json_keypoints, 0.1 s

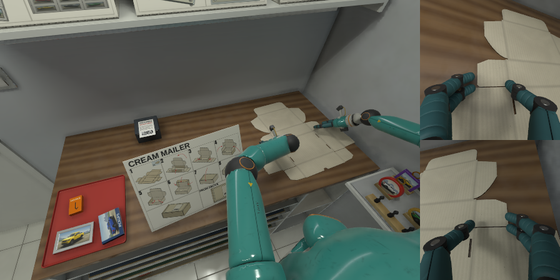R 633 -496 870, 63 20 -75, 12 -98 -16, 54, tips 0 -35 145, 12 34 147, -12 37 147. L 608 -167 871, 63 -20 -75, -2 -97 24, 52, tips 0 35 145, 12 -34 147, -12 -33 146. Base. Camera 105 315 1605, 62 -20 -76, -29 -96 1
{"right": {"points": [557.7, -520.2, 959.9, 628.4, -460.0, 875.5, 637.3, -532.1, 863.5], "thumb": [0.0, -35.3, 145.4], "index": [11.5, 34.1, 146.7], "middle": [-11.5, 36.8, 147.3]}, "left": {"points": [532.4, -142.9, 960.2, 607.7, -201.7, 879.1, 609.3, -131.8, 862.0], "thumb": [0.0, 35.2, 145.1], "index": [11.5, -34.5, 146.7], "middle": [-11.5, -33.4, 146.5]}, "base": [0.0, 0.0, 0.000]}

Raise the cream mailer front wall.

{"right": {"points": [552.4, -504.8, 958.2, 617.8, -441.8, 872.0, 628.4, -511.6, 858.9], "thumb": [0.0, -35.5, 146.0], "index": [11.5, 34.3, 147.0], "middle": [-11.5, 32.8, 147.2]}, "left": {"points": [518.4, -129.9, 961.0, 593.0, -187.8, 878.2, 592.3, -116.3, 860.4], "thumb": [0.0, 35.4, 145.1], "index": [11.5, -34.0, 146.1], "middle": [-11.5, -36.1, 146.6]}, "base": [-0.1, 0.1, 0.000]}
